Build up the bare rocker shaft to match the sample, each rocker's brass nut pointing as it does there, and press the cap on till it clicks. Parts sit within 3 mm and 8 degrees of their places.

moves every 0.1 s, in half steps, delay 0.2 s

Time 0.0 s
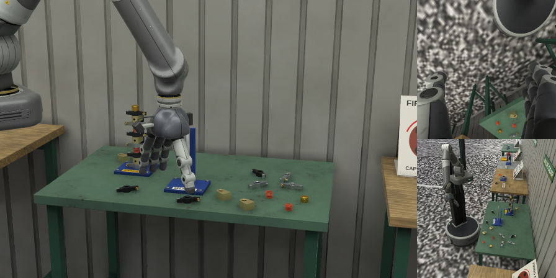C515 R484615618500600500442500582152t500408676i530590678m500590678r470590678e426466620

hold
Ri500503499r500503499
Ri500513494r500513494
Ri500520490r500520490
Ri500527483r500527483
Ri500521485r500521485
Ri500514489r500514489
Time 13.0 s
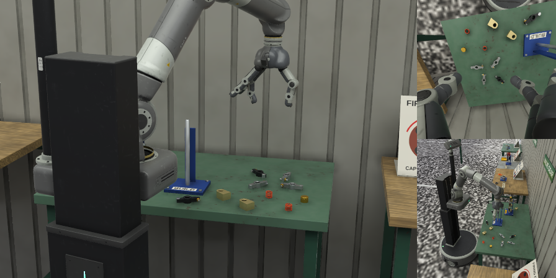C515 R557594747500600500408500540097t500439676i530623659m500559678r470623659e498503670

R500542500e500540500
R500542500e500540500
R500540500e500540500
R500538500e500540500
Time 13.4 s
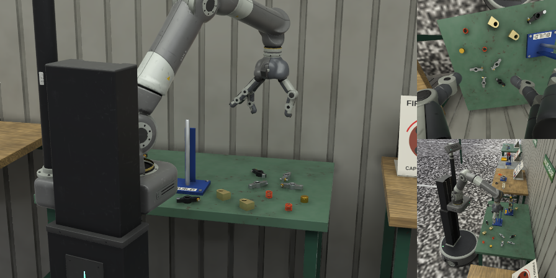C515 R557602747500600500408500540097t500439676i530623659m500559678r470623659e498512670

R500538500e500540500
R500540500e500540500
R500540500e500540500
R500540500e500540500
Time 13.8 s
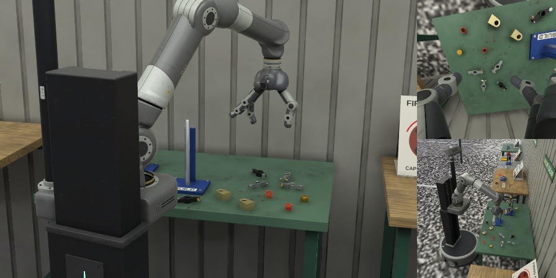C515 R557611747500600500408500540097t500439676i530623659m500559678r470623659e498520670

R500538500e500540500
R500540500e500540500
R500540500e500540500
R500540500e500540500
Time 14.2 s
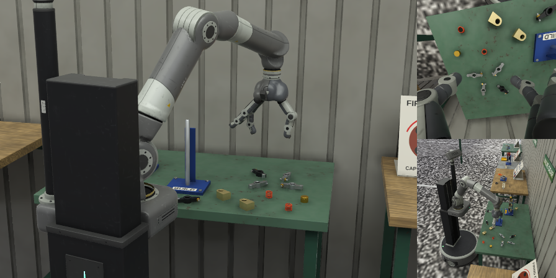C515 R557621747500600500408500540097t500439676i530623659m500559678r470623659e498532670

R500538500e500540500
R500540500e500540500
R500540500e500540500
R500540500e500540500
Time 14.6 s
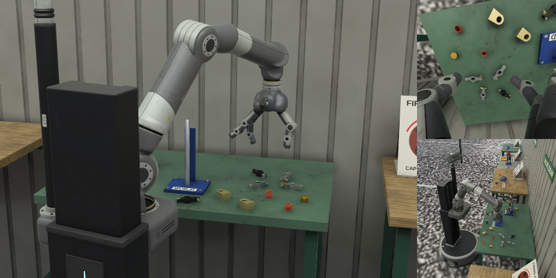C515 R557629747500600500408500540097t500439676i530623659m500559678r470623659e498538670

R500538500e500540500
R500540500e500540500
R500540500e500540500
R500538500e499540499
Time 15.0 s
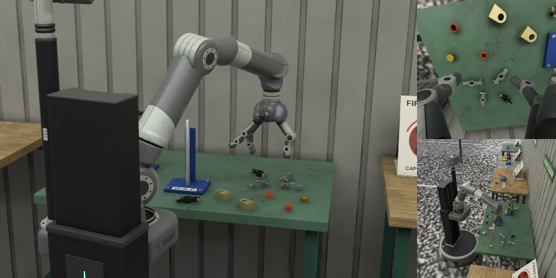C515 R557639747500600500408500540097t500439676i530623659m500559678r470623659e498549670

R500532500e497540500
R500526500e497536500
R499520499e499524499
R499512499e500512500
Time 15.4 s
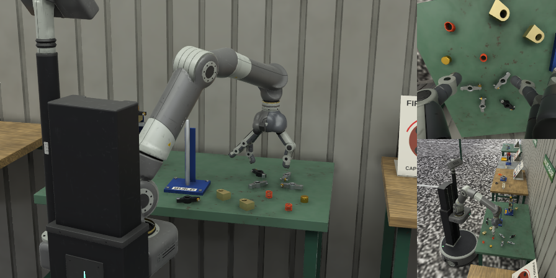C515 R557646747500600500408500540097t500439676i530623659m500559678r470623659e498556670

R500506500e500506500
hold
hold
hold
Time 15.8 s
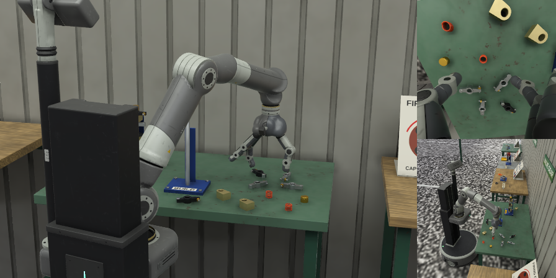C515 R557649747500600500408500540097t500439676i530623659m500559678r470623659e497560670

R497502508500514500500
R493502520500532500500
R490502534499550499500
R488504543499564499500
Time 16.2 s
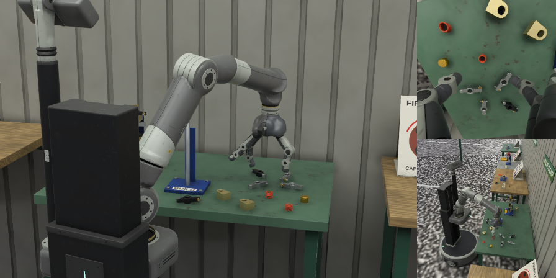C515 R556649749500600500414500551097t500439676i530623659m500559678r470623659e497560672

R488510543500570500500
R490512536500572500500
R493512528500574500500
R493512522501574499500
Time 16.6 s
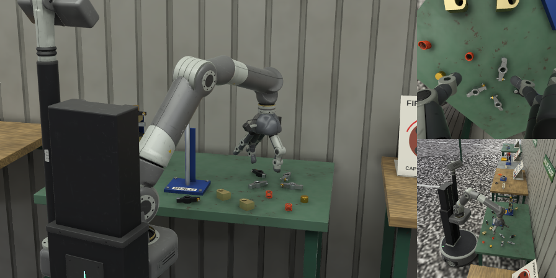C515 R554650757500600499445501583097t500439676i530623659m500559678r470623659e497563678

R495514518501574499500
R494516517501574499500
R494518517500572500500
R494518517500572500500
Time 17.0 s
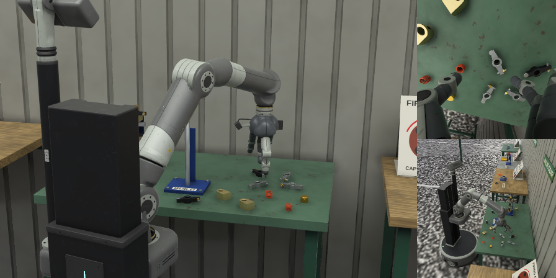C515 R553653762500600499499501600097t500439676i530623659m500559678r470623659e496565683

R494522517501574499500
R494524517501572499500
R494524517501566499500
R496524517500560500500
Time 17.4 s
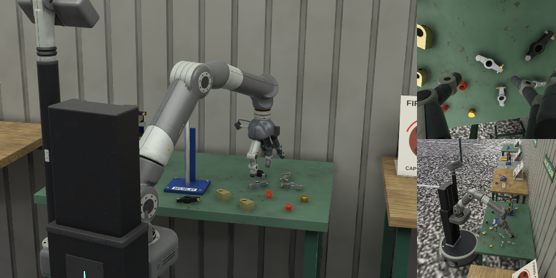C515 R551658765500600499554500584097t500439676i530623659m500559678r470623659e494567688

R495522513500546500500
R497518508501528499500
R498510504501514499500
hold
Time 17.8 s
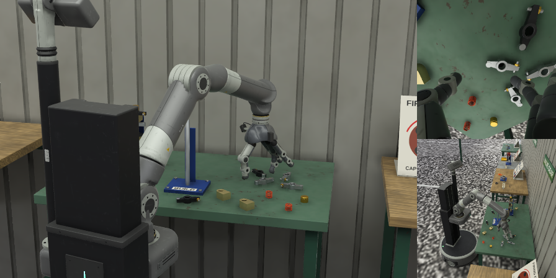C515 R550663769500600499583500556097t500439676i530623659m500559678r470623659e492570693

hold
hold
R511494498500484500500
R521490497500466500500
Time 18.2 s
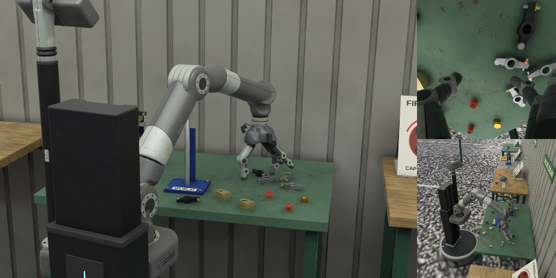C515 R550664769501600500585500553097t500439676i530623659m500559678r470623659e492570693

R533488494501450501500
R543486494500436503500
R546486494499428501500
R543488494500426500500
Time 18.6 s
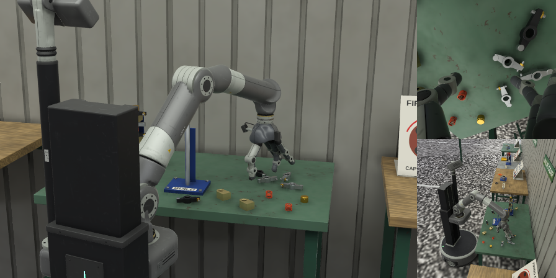C515 R557661768500600500560500580097t500439676i530623659m500559678r470623659e497572692

R536492495500426500500
R534496493500426500500
R529500496500426500500
R526500496501426499500
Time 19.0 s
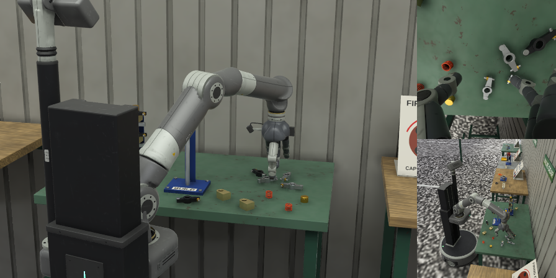C515 R565659767499600500514500599097t500439676i530623659m500559678r470623659e503575691

R524504497500426500500
R524506497500426500500
R524506497500424500500
R523506495500426500500
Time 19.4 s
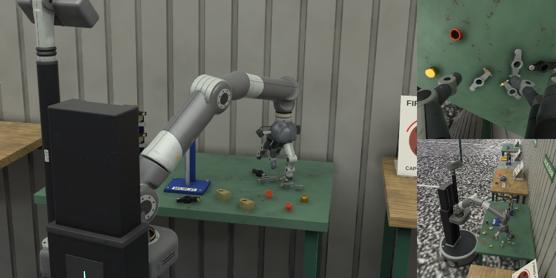C515 R570659766500600500457500590097t500439676i530623659m500559678r470623659e508578690

R524510497499432501500
R524512497500440500500
R521514497501454499500
R517512498501470499500
